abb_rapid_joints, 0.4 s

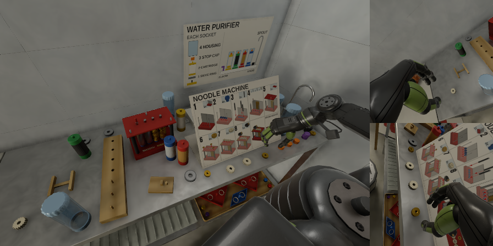R joints 100 122 -110 90 121 -69 -80, 202 -585 901, 0 -1 -100, 77 63 0, 38, tips 15 20 124, 23 73 125, 6 73 125, -10 40 66, -21 39 60. L joints 134 67 -103 120 93 -79 44, 420 254 1181, 1 0 -100, -99 17 -1, 35, tips 15 -22 124, 24 -72 126, 6 -72 125, -10 -40 66, -21 -39 60. Torso joints 431. Base. Head -37 43. Camera 86 -50 1405, 58 -43 -69, -60 -80 0
T_ROB_R: MoveAbsJ [100.4,121.6,-110.1,89.9,121.3,-68.6,-80.3], vmax, fine, tool0;
T_ROB_R: g_MoveTo 37.5;
T_ROB_R: Set_thumb [15.1,20.5,124.5];
T_ROB_R: Set_index [23.4,73.2,125.2];
T_ROB_R: Set_middle [5.9,72.7,125.3];
T_ROB_R: Set_ring [-9.6,40.4,66.5];
T_ROB_R: Set_little [-21.4,39.1,59.8];
T_ROB_L: MoveAbsJ [134.5,67.4,-102.6,119.6,93.3,-78.9,43.6], vmax, fine, tool0;
T_ROB_L: g_MoveTo 35.3;
T_ROB_L: Set_thumb [14.6,-21.7,124.0];
T_ROB_L: Set_index [23.6,-71.9,125.6];
T_ROB_L: Set_middle [5.9,-72.0,124.9];
T_ROB_L: Set_ring [-9.7,-40.4,66.0];
T_ROB_L: Set_little [-21.2,-38.6,59.8];
Set_torso [431.0];
Set_base [0.0,0.0,0.0];
Set_head [-36.5,43.3];

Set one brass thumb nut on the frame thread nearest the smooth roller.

T_ROB_R: MoveAbsJ [101.5,120.7,-113.8,88.7,121.8,-66.3,-82.0], vmax, fine, tool0;
T_ROB_R: g_MoveTo 37.2;
T_ROB_R: Set_thumb [15.3,20.5,124.8];
T_ROB_R: Set_index [23.4,72.8,125.9];
T_ROB_R: Set_middle [5.9,72.9,125.3];
T_ROB_R: Set_ring [-9.6,40.4,66.6];
T_ROB_R: Set_little [-21.2,39.5,59.6];
T_ROB_L: Set_thumb [14.7,-21.5,124.0];
T_ROB_L: Set_middle [5.8,-71.8,124.9];
T_ROB_L: Set_ring [-9.8,-40.1,65.4];
T_ROB_L: Set_little [-21.0,-38.6,59.9];
Set_base [0.0,0.2,0.0];
Set_head [-36.4,43.3];
